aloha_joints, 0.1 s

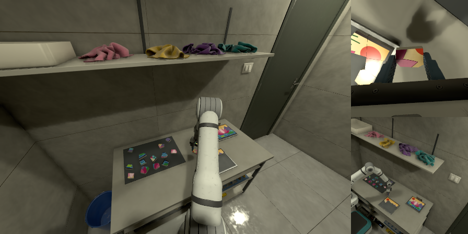R joints 32 49 100 1 31 22, 528 -290 61, 1 0 -100, 82 58 1, 49. Torso joints 484. Base. Camera 5 116 824, 76 -32 -56, -39 -92 0
[0.558, 0.847, 1.750, 0.011, 0.538, 0.389, 0.45, 0.484, 0.000, 0.000, 0.000]

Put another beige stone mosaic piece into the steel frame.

[0.675, 0.828, 1.806, -0.010, 0.507, 0.517, 0.39, 0.484, 0.000, 0.000, 0.000]
